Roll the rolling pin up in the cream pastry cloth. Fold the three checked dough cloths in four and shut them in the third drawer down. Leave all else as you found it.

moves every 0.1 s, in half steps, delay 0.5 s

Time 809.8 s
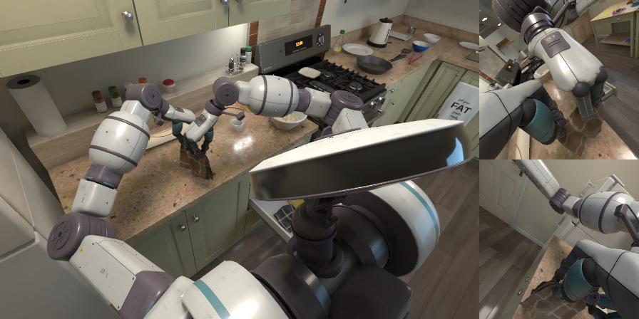C545 R467663424494600506419499441000t520542654i531562655m503562655e600628451 L454665440500600500419500441000t521458654i530440654m507438654e405653329

B492479500
B491476500
B490474500
B489472500
B489471499
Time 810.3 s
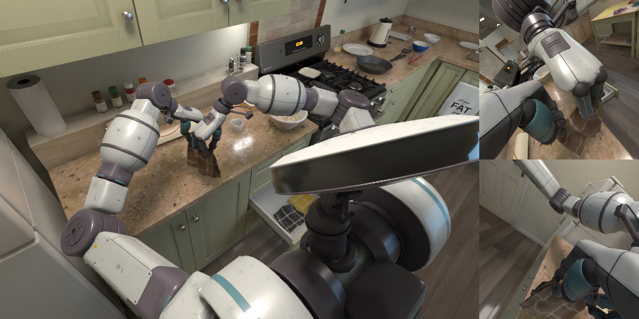C545 R475663426494600506419499441000t520542654i531562655m503562655e608628453 L462665443500600500419500441000t521458654i530440654m507438654e413653332

B489469499
B488467500
B487466500
B486464500
B486463500
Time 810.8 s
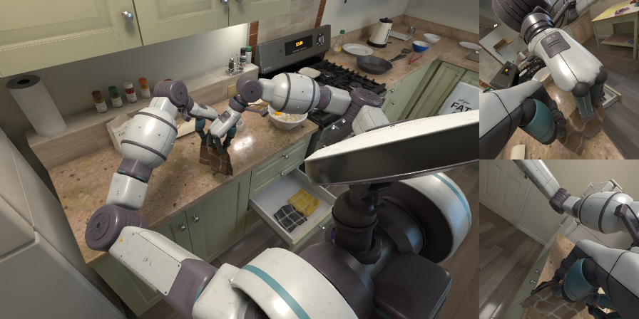C545 R490663431494600506419499441000t520542654i531562655m503562655e623628457 L476665447500600500419500441000t521458654i530440654m507438654e427653336

B486462500
B485461499
B485460499
B485459500
B484458500
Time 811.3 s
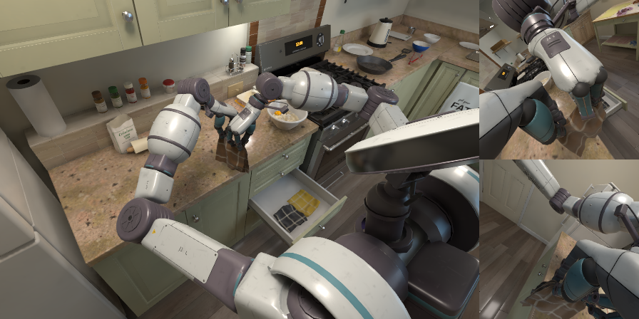C545 R508663437494600506419499441000t520542654i531562655m503562655e641628463 L494665453500600500419500441000t521458654i530440654m507438654e445653342

B484458500
B484458500
B484458500
B484458500
B484458499
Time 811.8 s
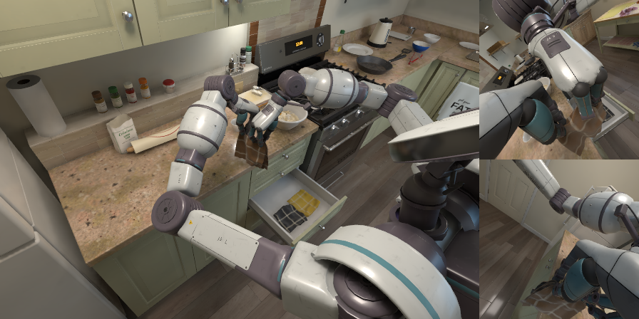C545 R530663444494600506419499442000t520542654i531562655m503562655e663628470 L516665460500600500419500442000t521458654i530440654m507438654e467653349

B484458499
B484459500
B485459500
B485460500
B486461500
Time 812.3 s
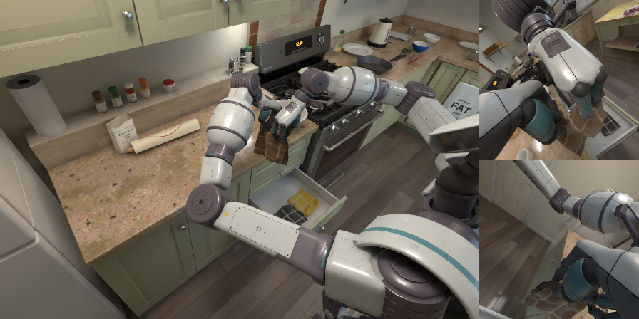C545 R552663451494600506419499442000t520542654i531562655m503562655e685628477 L539665467500600500419500442000t521458654i530440654m507438654e489653357

B486462500
B486463499
B486465499
B487466500
B488468500
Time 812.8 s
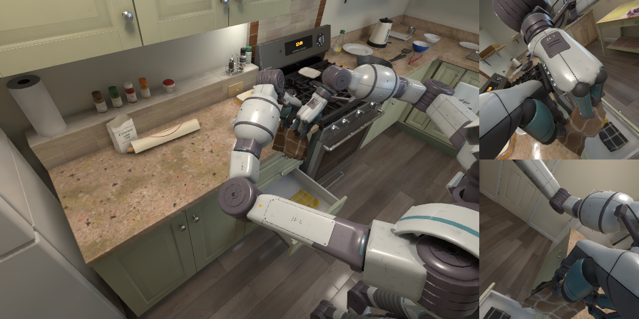C545 R574663457494600506419499442000t520542654i531562655m503562655e707628484 L560665474500600500419500442000t521458654i530440654m507438654e511653363

B489469500
B489471500
B490473500
B490475500
B491477500
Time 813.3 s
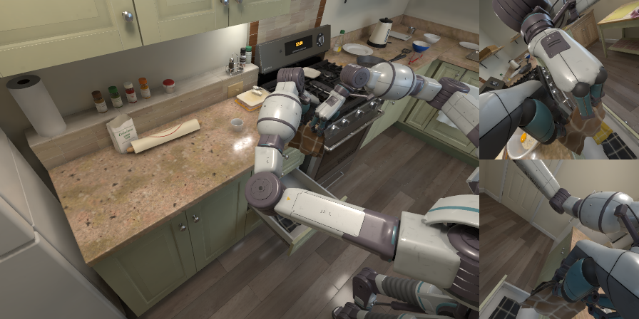C545 R593663463494600506419499442000t520542654i531562655m503562655e726628489 L579664480500600500419500442000t521458654i530440654m507438654e529653369

B492479500
B493482500
B494484500
B495486500
B496488500
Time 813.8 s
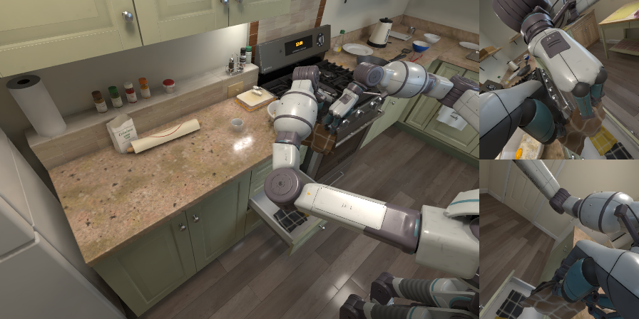C545 R607663468494600506419499442000t520542654i531562655m503562655e740628494 L593665484500600500419500442000t521458654i530440654m507438654e543653374

B497491500
B498494500
B498496499
hold
hold
